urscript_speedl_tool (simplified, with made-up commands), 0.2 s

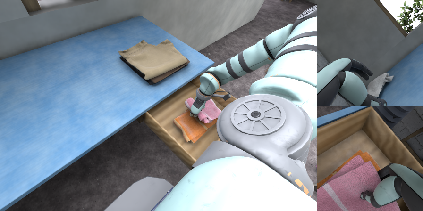R 238 584 394, 33 89 31, -65 45 -60, 5, tips 13 31 104, 18 48 104, 5 49 104. L -511 365 73, -26 81 53, 56 57 -60, 55, tips 12 -5 104, 18 -73 105, 4 -73 105. Base. Head -43 49. Camera 1357, 7 81 58, 100 -9 0

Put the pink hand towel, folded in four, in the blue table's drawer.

right: speedl(in_tool([0.004, 0.064, 0.017, 0.10, 0.01, 0.00]), a=5)
right: rq_move(255)
right: set_thumb([0.000, 0.000, 0.000])
right: set_index([0.000, 0.000, 0.000])
right: set_middle([0.000, 0.000, 0.000])
left: speedl(in_tool([0.000, 0.000, 0.000, 0.00, 0.00, 0.00]), a=5)
left: rq_move(83)
left: set_thumb([0.000, 0.000, 0.000])
left: set_index([0.000, 0.000, 0.000])
left: set_middle([0.000, 0.000, 0.000])
set_base([0.000, 0.000, 0.00])
set_head([0.00, 0.00])
